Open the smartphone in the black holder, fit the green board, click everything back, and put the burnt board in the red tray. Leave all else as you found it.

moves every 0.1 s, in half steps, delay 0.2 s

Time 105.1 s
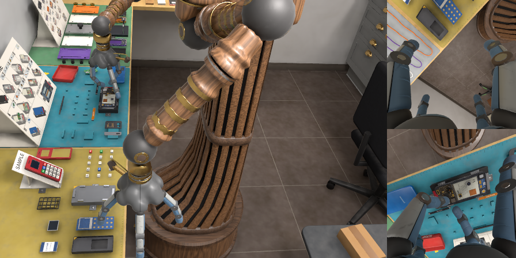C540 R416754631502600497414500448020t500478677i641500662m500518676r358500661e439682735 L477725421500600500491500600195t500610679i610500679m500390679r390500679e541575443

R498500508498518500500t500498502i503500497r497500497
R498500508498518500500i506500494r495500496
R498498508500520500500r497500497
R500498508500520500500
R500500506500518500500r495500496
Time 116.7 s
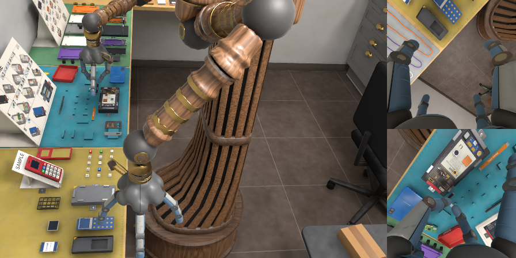C540 R404754638500600498401499490008t500486679i646500657m500514679r354500657e445688735 L477725421500600500491500600195t500610679i610500679m500390679r390500679e541575443

R533500479
R520500489498500500500
hold
hold
R502500502
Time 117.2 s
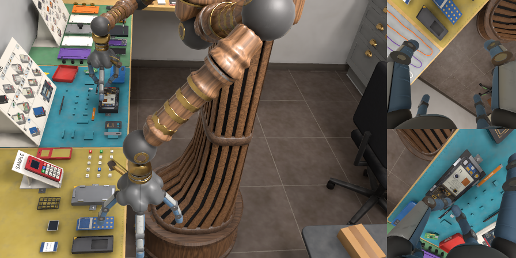C540 R414754630500600497400500490008t500486679i646500657m500514679r354500657e445691732 L477725421500600500491500600195t500610679i610500679m500390679r390500679e541575443

hold
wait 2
R502508502
R502520502
R502530502
R502532502
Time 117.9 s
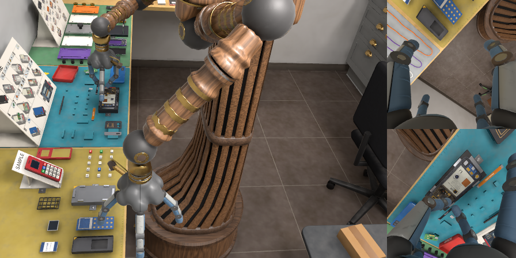C540 R414756630500600496400500490008t500486679i646500657m500514679r354500657e445692732 L477725421500600500491500600195t500610679i610500679m500390679r390500679e541575443

R502526502
R502518502
hold
hold
hold
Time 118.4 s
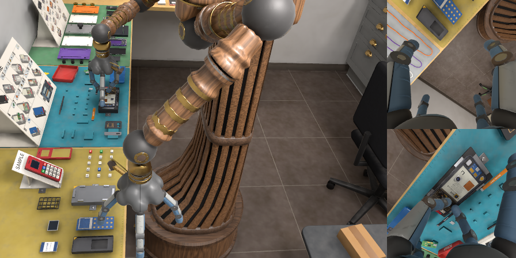C540 R415762630500600496400500490007t500486679i646500657m500513678r354500657e447694731 L477725421500600500491500600195t500610679i610500679m500390679r390500679e541575443

R498500502t500505500m500497501
hold
R498500502t500505500m500497501
R498502502m500499500
R498502502t500512493i497500503m500484490r503500502
Rt500523484i493500506m500469476r506500505
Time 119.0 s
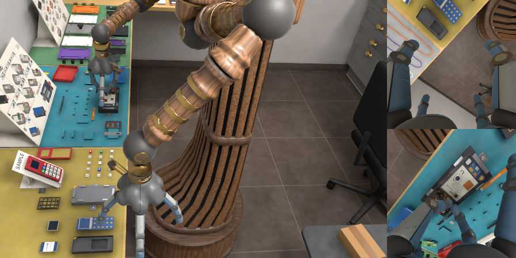C540 R414762630500600496400500490000t500491679i646500657m500509679r354500657e447694731 L477725421500600500491500600195t500610679i610500679m500390679r390500679e541575443

Rt500529478i493500506m500459465r508500506
Ri492500506r508500506
Ri492500506m500460465r508500506
Ri492500506r508500506
Ri492500505r508500505
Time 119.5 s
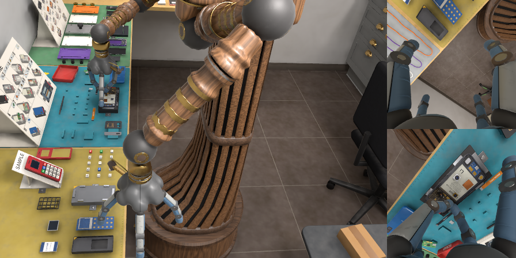C540 R414762630500600496400500490000t500493678i639500664m500507678r362500663e447694731 L477725421500600500491500600195t500610679i610500679m500390679r390500679e541575443

Ri492500505r508500505
Ri492500505r508500505
Ri492500505r508500505
R502500502i493500504r509500505
R502498502
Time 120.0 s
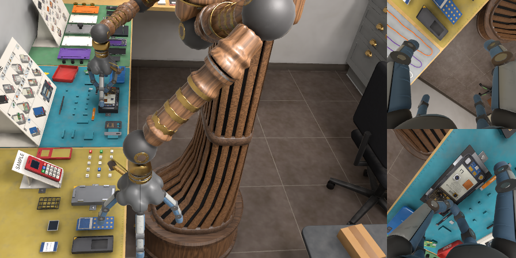C540 R414762630500600496400500490000t500493678i627500672m500507678r373500671e447694731 L477725421500600500491500600195t500610679i610500679m500390679r390500679e541575443

R502496502
R502494502i498500501r504500501
R502492502
R502484502
R502470502
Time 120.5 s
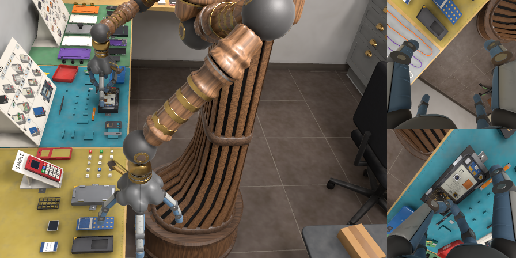C540 R414762630500600496400500490000t500493678i620500676m500507678r383500676e447694731 L477725421500600500491500600195t500610679i610500679m500390679r390500679e541575443

R502460502
R502472502
hold
hold
hold
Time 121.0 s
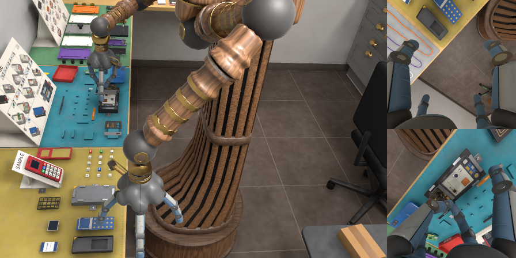C540 R414755630500600496400499490000t500493678i619500676m500507678r385500677e445692732 L477725421500600500491500600195t500610679i610500679m500390679r390500679e541575443

hold
R492498514
R481498529
R469500545e511476526
R460500559e515470532
R450498572e521468535
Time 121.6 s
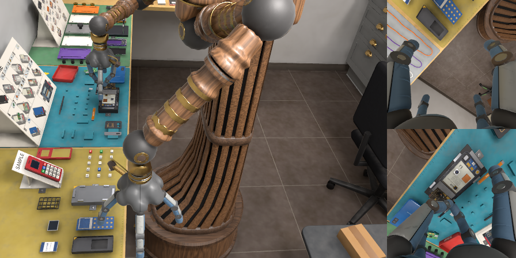C540 R412755633500600496400500490000t500493678i619500676m500507678r385500677e446691733 L477725421500600500491500600195t500610679i610500679m500390679r390500679e541575443

R444498580
R442500582
R444504582
R450520572
R462538557
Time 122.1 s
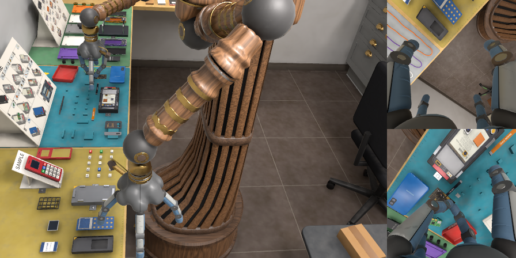C540 R397755652500600496401500490000t500493678i619500676m500507678r385500677e452683743 L477725421500600500491500600195t500610679i610500679m500390679r390500679e541575443

R477546535
R492544514e504510496
R500534504
R502522502
R502514500
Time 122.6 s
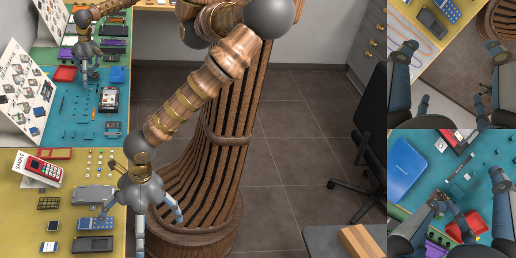C540 R388764664501600496400500490000t500493678i619500676m500507678r385500677e456683745 L477725421500600500491500600195t500610679i610500679m500390679r390500679e541575443

R502508500
R502506502
hold
hold
hold
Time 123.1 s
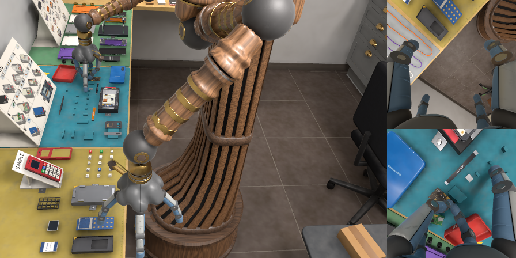C540 R388769664500600496400500490000t500493678i619500676m500507678r385500677e457685744 L477725421500600500491500600195t500610679i610500679m500390679r390500679e541575443

Rt500526480i501500499m500463469r497500499
Rt500513490i512500493m500480484r488500494
Rt500497498i521500487m500501497r478500488
Rt500491501i521500486m500509501r479500487
Rt500491501i514500490m500510502r484500489
Rt500494502i506500494m500508503r488500491
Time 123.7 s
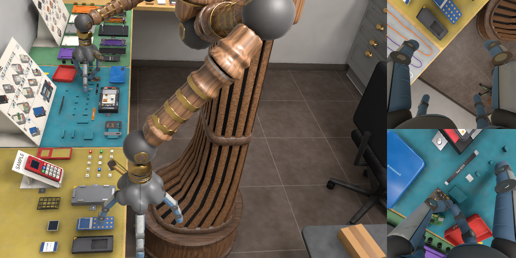C540 R388769664500600496400500490000t500491677i629500670m500508677r374500672e457685744 L477725421500600500491500600195t500610679i610500679m500390679r390500679e541575443

Ri505500496m500503501
Ri505500496
hold
hold
hold
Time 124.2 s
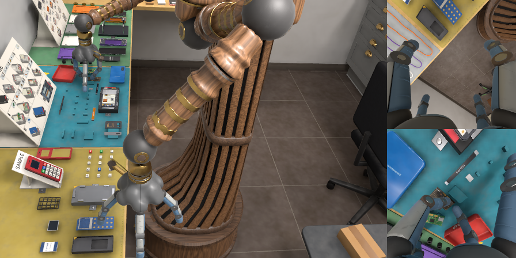C540 R388769664500600496400500490013t500483679i645500658m500516679r354500658e457685744 L477725421500600500491500600195t500610679i610500679m500390679r390500679e541575443

R502494502
R502488502i502500498
R502480502
R500476502500496500500
R500474504500490500500
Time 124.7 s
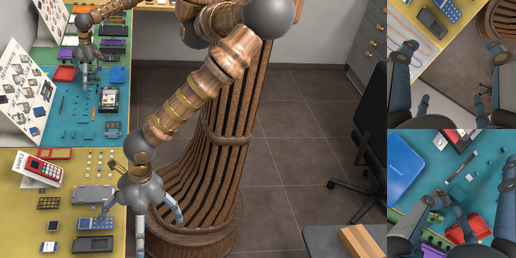C540 R388768664500600496400500490013t500483679i644500659m500516679r354500658e457684744 L477725421500600500491500600195t500610679i610500679m500390679r390500679e541575443

R498472510502484500500
R495472522502476500500
R491476532502472500500
R487484540502470500500
R487490540502470500500e496462516
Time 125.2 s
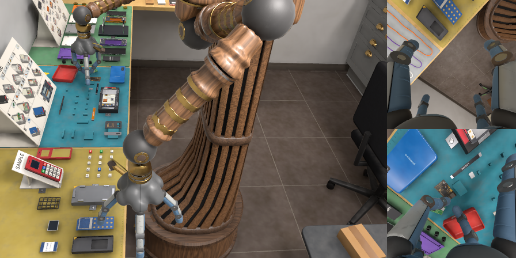C540 R387761667500600498403500478013t500483679i644500659m500516679r354500658e455678747 L477725421500600500491500600195t500610679i610500679m500390679r390500679e541575443

R489494536502472500500
R493498528502474500500
R495500522500480502500
R498500514500488502500
hold
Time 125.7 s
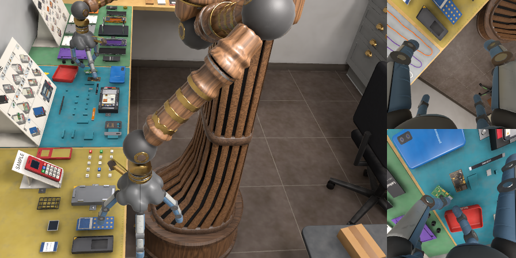C540 R384758677500600500413500450013t500483679i644500659m500516679r354500658e455670750 L477725421500600500491500600195t500610679i610500679m500390679r390500679e541575443

hold
hold
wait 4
R502510500
R502522500500498500500
R502530500
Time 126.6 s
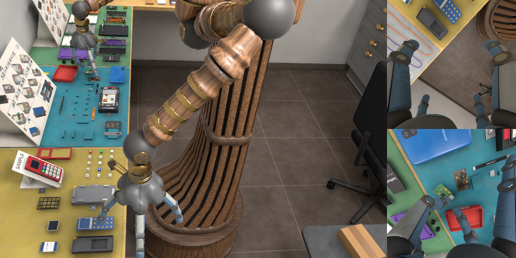C540 R383758678500600500415500447013t500483679i644500659m500516679r354500658e455669751 L477725421500600500491500600195t500610679i610500679m500390679r390500679e541575443

R502532500
R502528500
R502520502
hold
R502500500500500500500
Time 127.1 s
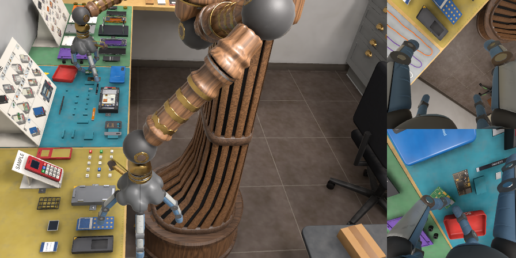C540 R383765677500600500415500447013t500483679i644500659m500516679r354500658e455673749 L477725421500600500491500600195t500610679i610500679m500390679r390500679e541575443

hold
hold
R502500502t500503500i502500498m500497500
Rt500505500m500495500
Rt500505500m500495500
Rt500505500m500495500
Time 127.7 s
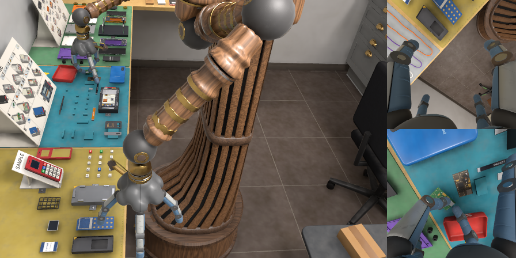C540 R383767677500600500415500447012t500484679i644500660m500516679r354500658e455673749 L477725421500600500491500600195t500610679i610500679m500390679r390500679e541575443

Rt500505500m500494500
Rt500506500m500499500
Rt500507496i502500498m500489494r502500502
Rt500508495i499500500m500487492r504500504
Rt500507496i498500502m500486493r505500504
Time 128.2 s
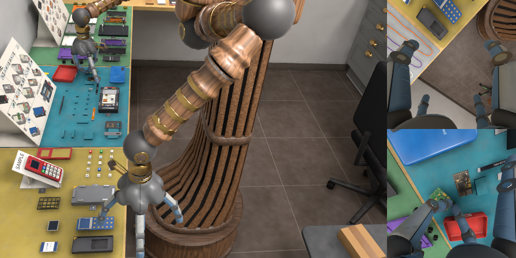C540 R384767677500600500415500447000t500491680i643500660m500511680r354500658e455673749 L477725421500600500491500600195t500610679i610500679m500390679r390500679e541575443

Rt500508496i498500502m500487493r505500504
Rt500509495i499500500m500486492r505500504
Rt500510494i499500501m500485491r507500505
Rt500511493i498500501m500483490r507500505
R502500502i494500504m500482489r506500504
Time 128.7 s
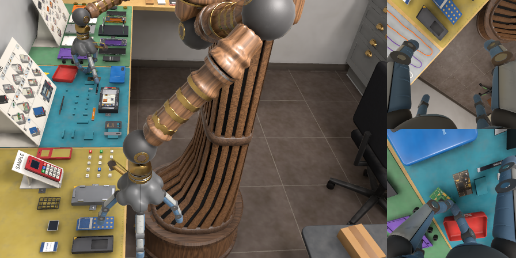C540 R383767677500600500415500447000t500493679i639500664m500508679r360500662e455673749 L477725421500600500491500600195t500610679i610500679m500390679r390500679e541575443

R502498502t500512492i497500502m500481488r506500504
R502492502t500513492i501500499m500480487r506500504
R500486502t500514491m500479486r506500504e494488502
R502480500t500515491i504500497m500478485r505500503e492484502
R504474498i503500498m500477484r504500502
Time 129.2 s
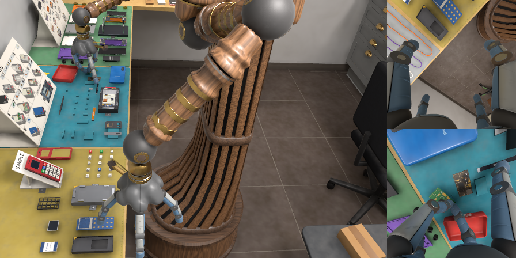C540 R384766677500600500415500447000t500493679i630500670m500508679r370500670e456673749 L477725421500600500491500600195t500610679i610500679m500390679r390500679e541575443

R508468492500504500500t500516490m500476484r503500502
R515466482500510500500t500517489i502500498m500475483r504500502
R529474457502514500500t500518488i501500499m500474481r504500502
R540484437502518500500m500473481
R550492424502520500500t500519487i502500499m500472479r504500502
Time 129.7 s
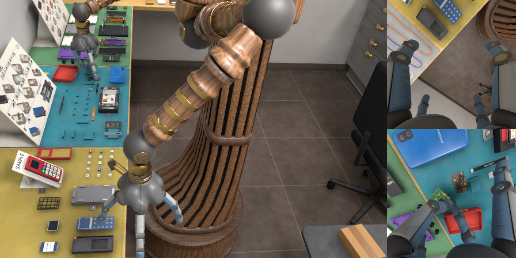C540 R385759675500600500414500450000t500493679i631500670m500508679r376500673e455670750 L477725421500600500491500600195t500610679i610500679m500390679r390500679e541575443

R554496420502520498500t500520487m500471479r504500502e473532471
R555500416502520498500i502500499r504500502e467534465
R555500416500520500500r503500501e469540461
R554500418500518500500
R554500420502518498500
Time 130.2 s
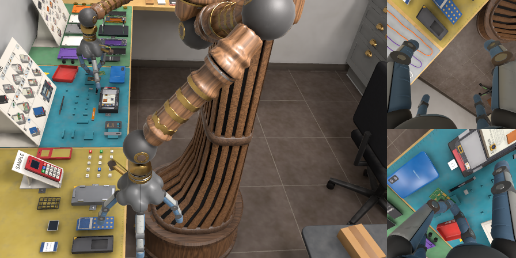C540 R398757655501600502406501467000t500493679i630500671m500508679r382500676e449678744 L477725421500600500491500600195t500610679i610500679m500390679r390500679e541575443

R548500429502520498500r501500500
R540502441500520500500i501500499
R529502459500516498500
R519502473500510498500
R510502488
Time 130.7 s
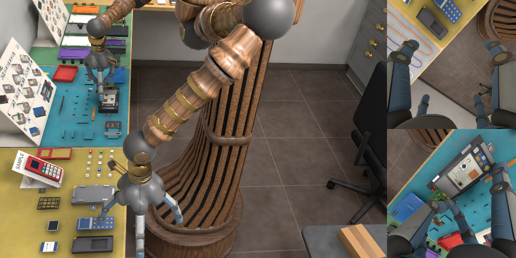C540 R411757634501600503401502485000t500493679i628500672m500508679r385500677e442690731 L477725421500600500491500600195t500610679i610500679m500390679r390500679e541575443

hold
hold
hold
R502498502
hold
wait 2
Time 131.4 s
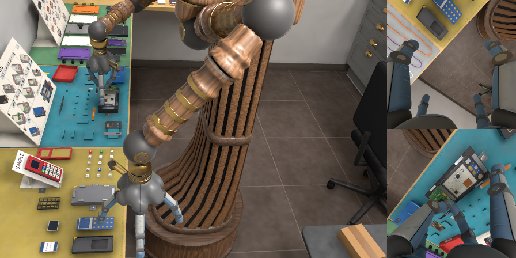C540 R414757630502600503401503490000t500493679i624500674m500508679r385500677e441693728 L477725421500600500491500600195t500610679i610500679m500390679r390500679e541575443

R504510502500500504500
R504522502500500506500
R504522502
R502516502
R500508502
hold
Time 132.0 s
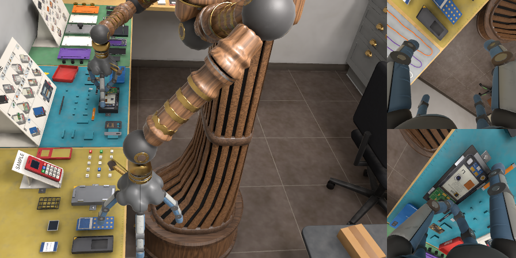C540 R414761630500600504401500490000t500493679i624500674m500508679r385500677e442694728 L477725421500600500491500600195t500610679i610500679m500390679r390500679e541575443

R502500500
R500500498
R498500498
hold
R500498498
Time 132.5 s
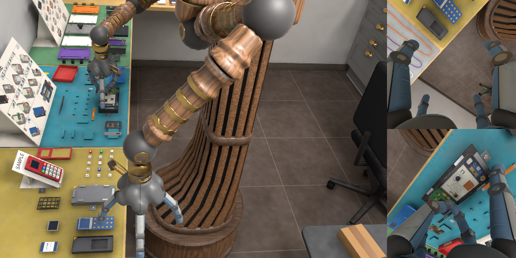C540 R414762630500600504401500490000t500493679i624500674m500508679r385500677e442695727 L477725421500600500491500600195t500610679i610500679m500390679r390500679e541575443

hold
R502500500496500504500
R502500502492500504500
R502500502
R502502502496500502500
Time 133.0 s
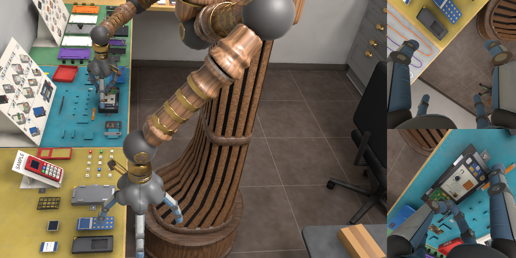C540 R414762630498600502401499490000t500493679i624500674m500508679r385500677e443695728 L477725421500600500491500600195t500610679i610500679m500390679r390500679e541575443

R504502502
Re498494502
hold
hold
hold
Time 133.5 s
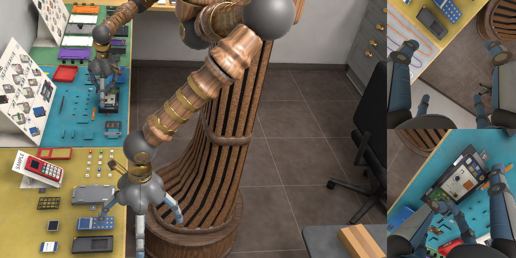C540 R414762630497600500401497490000t500493679i624500674m500508679r385500677e445694730 L477725421500600500491500600195t500610679i610500679m500390679r390500679e541576443

R502500502t500518488i504500498m500473481r497500499
Rt500508494i508500495m500486490r485500493
Rt500497499i515500489m500500498r481500490
Rt500493500i512500491m500506500r478500486
R502498502r484500489
Rt500496501i510500492r487500490
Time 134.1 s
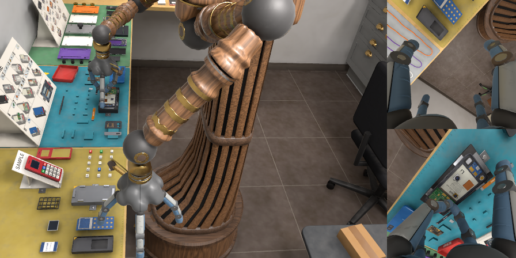C540 R414762630497600500401497490000t500491678i634500668m500508678r370500670e445694730 L477725421500600500491500600195t500610679i610500679m500390679r390500679e541575443

hold
Rm500503501
Rm501504501
Rm501504502
R502496502
R502494502m500504502
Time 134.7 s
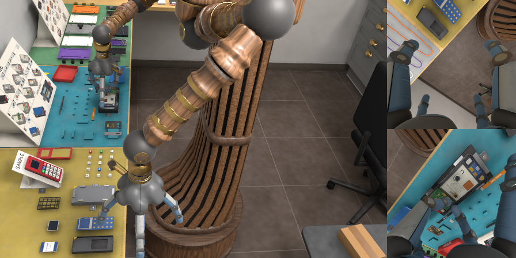C540 R414762630498600500401498490006t500486679i645500658m500512678r354500658e445694730 L477725421500600500491500600195t500610679i610500679m500390679r390500679e541575443

R502488502m500502501
R500484504m500499500
R486480514m500498499
R471480529500500498500
R451486546
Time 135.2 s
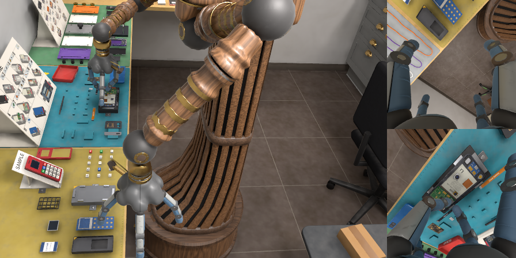C540 R413759630497600500401497490010t500486679i646500658m500515680r354500658e444694730 L477725421500600500491500600195t500610679i610500679m500390679r390500679e541575443

R438494556500500498500
R436500558
R444504552500502498500
R459508539
R475510525500500500500
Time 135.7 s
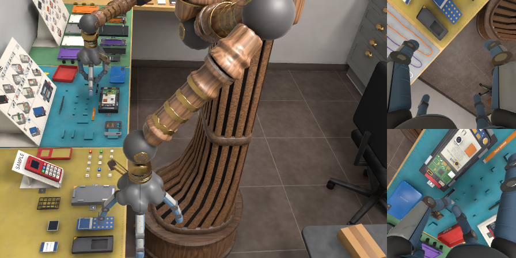C540 R400757641499600500401499489008t500486679i646500658m500514679r354500658e445687736 L477725421500600500491500600195t500610679i610500679m500390679r390500679e541575443

R490506512
hold
hold
hold
hold
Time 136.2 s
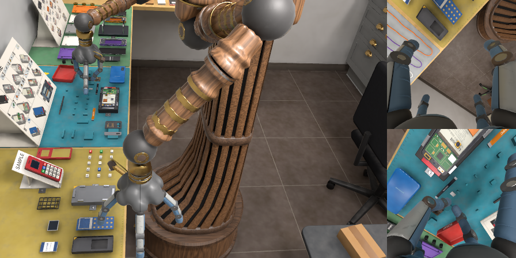C540 R393759647500600500401500490008t500486679i646500658m500514679r354500658e446686737 L477725421500600500491500600195t500610679i610500679m500390679r390500679e541575443

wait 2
R502512498t500498500m500502500
R504526494e496508492
R506536492t500498500e498512490
R504540492e502516488
R502534496e502514490
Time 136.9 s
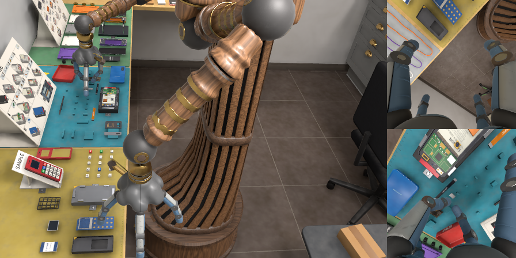C540 R394762646500600500401500490010t500485679i646500658m500515679r354500658e446687736 L477725421500600500491500600195t500610679i610500679m500390679r390500679e541576443

R502522500
R502510502
R502502502
hold
hold
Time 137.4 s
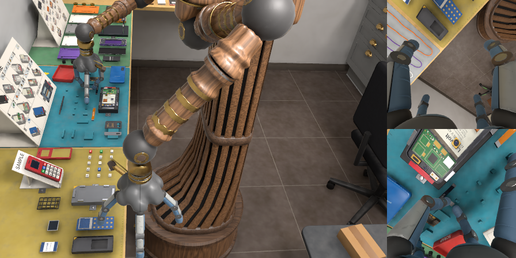C540 R394769645500600500401500490012t500484679i646500658m500516679r354500658e447690734 L477725421500600500491500600195t500610679i610500679m500390679r390500679e541575443

Rt500505500m500495500
hold
Rt500505500
Rt500505500m500494500
Rt500505500m500494500
Rm500496499
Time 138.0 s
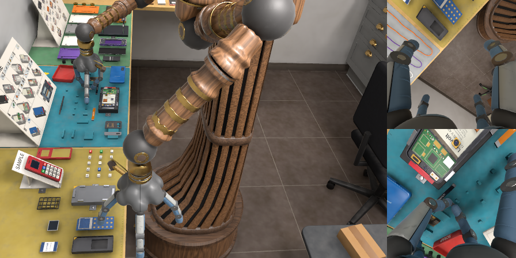C540 R394769645500600500400500490004t500489679i646500658m500512679r354500658e447690735 L477725421500600500491500600195t500610679i610500679m500390679r390500679e541575443

Rt500509495i498500501m500486492r501500501
Rt500515490i495500504m500476484r505500504
Rt500520487i492500506m500470479r509500507
Ri492500506r508500507
Ri492500506r508500506
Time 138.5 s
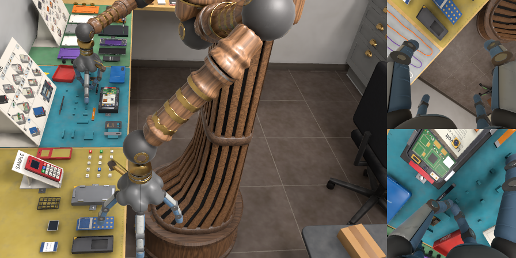C540 R394769645500600500400500490000t500492679i643500660m500509679r356500659e447690735 L477725421500600500491500600195t500610679i610500679m500390679r390500679e541575443

Ri492500506r508500506
Ri492500505r508500506
R502500502i492500505r508500505
R502496502i492500505
R502492502t500520487i492500505r502500501
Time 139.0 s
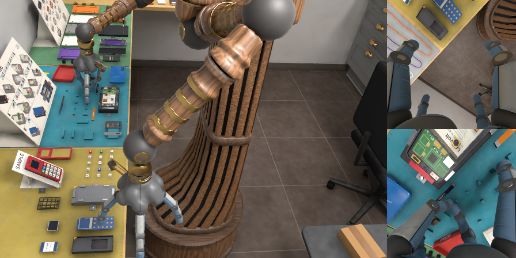C540 R394769645500600500400500490000t500492679i631500668m500509679r368500669e447690735 L477725421500600500491500600195t500610679i610500679m500390679r390500679e541575443

R502484502i491500505r504500502
R502476502
R506468500i495500502r505500502
R512462498498500500500i496500502r504500502
R528460487i497500501r504500502
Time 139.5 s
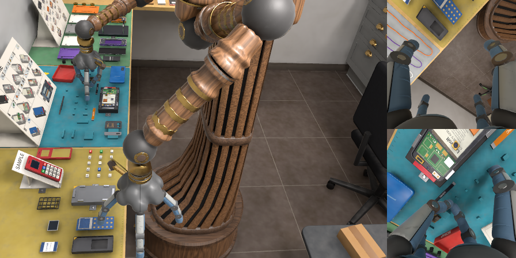C540 R394765645500600500400500490000t500493679i619500676m500509680r377500674e446689735 L477725421500600500491500600195t500610679i610500679m500390679r390500679e541575443

R551466476r505500502
R565478468498500500500e502506496
R567492468
R555498472498500498500
R539500481
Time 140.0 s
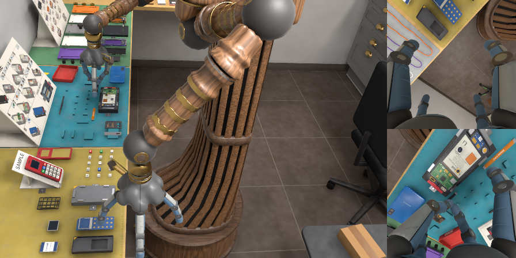C540 R404757640499600499400499490000t500493679i615500677m500509680r383500677e447688736 L477725421500600500491500600195t500610679i610500679m500390679r390500679e541575443

R524500489498500498500
hold
R504500502
hold
hold
hold
